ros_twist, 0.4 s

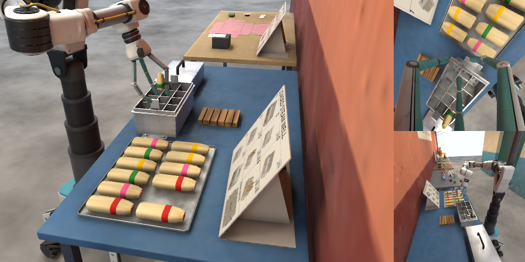R 441 -36 184, 33 9 -94, -91 -24 -34, 60, tips 0 -36 199, 32 18 200, -32 18 200. Base. Camera 1106 -1009 689, -41 77 -49, 89 46 -1

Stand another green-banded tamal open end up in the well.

twist: {linear: {x: 0.095, y: -0.171, z: -0.129}, angular: {x: 0.02, y: -0.12, z: 0.01}}
gripper: {position: 0.060}
thumb: {thumb_x: 0.000, thumb_y: 0.000, thumb_z: 0.000}
index: {index_x: 0.000, index_y: 0.000, index_z: 0.000}
middle: {middle_x: 0.000, middle_y: 0.000, middle_z: 0.000}
cmd_vel: {linear: {x: 0.000, y: 0.000}, angular: {z: 0.000}}
